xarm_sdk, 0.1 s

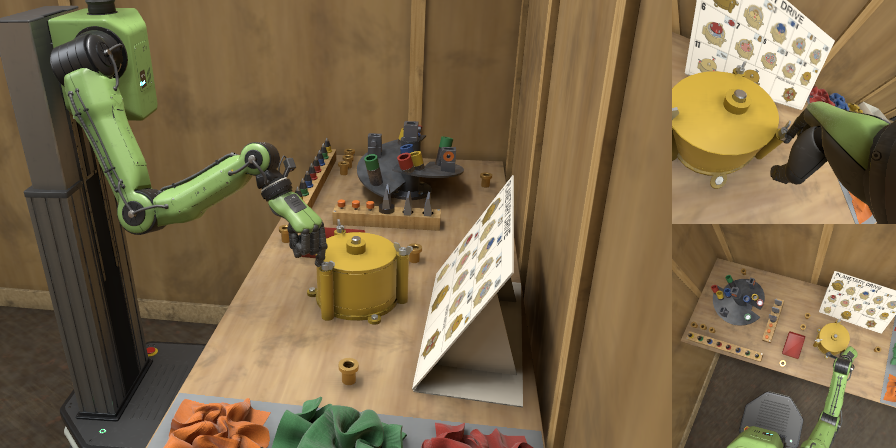R 559 -322 137, 0 0 -100, 83 -56 0, 25, tips 15 21 124, 14 78 126, 7 43 74, -10 40 66. Base. Camera 767 -1489 782, -11 89 -44, 99 11 -2
arm.set_servo_cartesian([559.2, -322.5, 137.5, 180.0, -0.3, 56.0])
arm.set_gripper_position(220)
arm.move_thumb(14.9, 20.5, 124.3)
arm.move_index(13.7, 77.7, 125.5)
arm.move_middle(6.7, 43.1, 73.9)
arm.move_ring(-10.3, 40.0, 65.9)
base.move(0.0, 0.0, 0.0)

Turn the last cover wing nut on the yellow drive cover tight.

arm.set_servo_cartesian([577.1, -311.0, 138.0, 180.0, -0.3, 59.2])
arm.set_gripper_position(194)
arm.move_thumb(15.0, 20.7, 124.3)
arm.move_index(15.2, 71.3, 124.5)
arm.move_middle(6.7, 43.1, 74.0)
arm.move_ring(-10.3, 40.0, 65.7)
